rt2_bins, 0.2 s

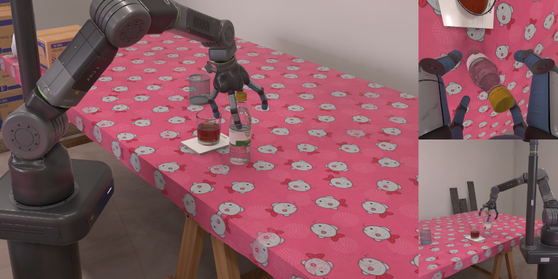R 447 405 167, 24 26 -94, 97 -1 25, 123, tips 0 -70 147, 69 0 147, 0 69 146, -69 0 147. Camera 593 -1126 770, -14 90 -41, 99 15 1

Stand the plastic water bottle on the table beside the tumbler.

0 128 127 162 128 128 128 43 128 128 128 128 128 128 128 128 128 128 128 128
